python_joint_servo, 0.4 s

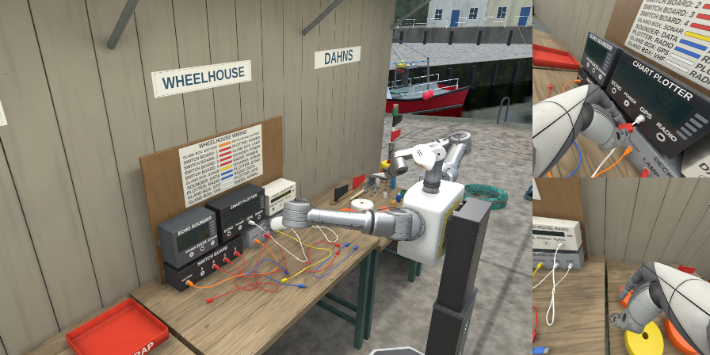R joints 116 110 -124 131 -117 40 -89, 486 -356 251, 18 39 -90, 90 -43 0, 16, tips 15 28 134, 16 73 135, 7 47 80, -11 44 71. L joints 85 60 -94 108 -160 72 -4, 745 222 219, 77 -40 -50, -46 -89 0, 1, tips 17 -38 133, 17 -63 135, 7 -49 67, -11 -47 60. Torso joints 784. Base. Camera -364 1493 1168, 61 -69 -38, -76 -65 -3
right.servo_j([2.026, 1.916, -2.172, 2.284, -2.050, 0.703, -1.560])
right.gripper.move(0.016)
right.move_thumb(0.015, 0.028, 0.134)
right.move_index(0.016, 0.073, 0.135)
right.move_middle(0.007, 0.047, 0.080)
right.move_ring(-0.011, 0.044, 0.071)
left.servo_j([1.486, 1.039, -1.632, 1.890, -2.787, 1.250, -0.064])
left.gripper.move(0.001)
left.move_thumb(0.017, -0.038, 0.133)
left.move_index(0.017, -0.063, 0.135)
left.move_middle(0.007, -0.049, 0.067)
left.move_ring(-0.011, -0.047, 0.060)
torso.move(0.784)
base.move(0.000, 0.000, 0.000)

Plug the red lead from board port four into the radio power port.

right.servo_j([2.028, 1.915, -2.171, 2.286, -2.052, 0.705, -1.557])
right.move_thumb(0.015, 0.027, 0.134)
right.move_index(0.016, 0.074, 0.135)
left.servo_j([1.485, 1.041, -1.632, 1.891, -2.787, 1.250, -0.063])
left.move_thumb(0.016, -0.055, 0.127)
left.move_index(0.020, -0.043, 0.128)
left.move_ring(-0.011, -0.047, 0.059)
base.move(-0.002, -0.105, 0.001)
